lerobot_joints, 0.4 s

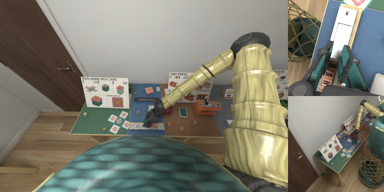R joints 106 25 35 130 -107 -19 14, 438 -12 68, -16 40 -90, 98 0 -17, 21. Torso joints 777. Base. Camera 126 1 819, 62 1 -78, 2 -100 0
{"j1.pos": 106.3, "j2.pos": 25.2, "j3.pos": 34.5, "j4.pos": 130.2, "j5.pos": -107.0, "j6.pos": -18.8, "j7.pos": 14.1, "grip.pos": 19, "t1.pos": 777.3, "forward.pos": 0.0, "left.pos": 0.0, "turn_left.pos": 0.0}

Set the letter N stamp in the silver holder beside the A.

{"j1.pos": 106.1, "j2.pos": 25.1, "j3.pos": 34.8, "j4.pos": 130.2, "j5.pos": -107.3, "j6.pos": -19.1, "j7.pos": 14.5, "grip.pos": 15, "t1.pos": 777.3, "forward.pos": 0.1, "left.pos": 0.0, "turn_left.pos": 0.0}
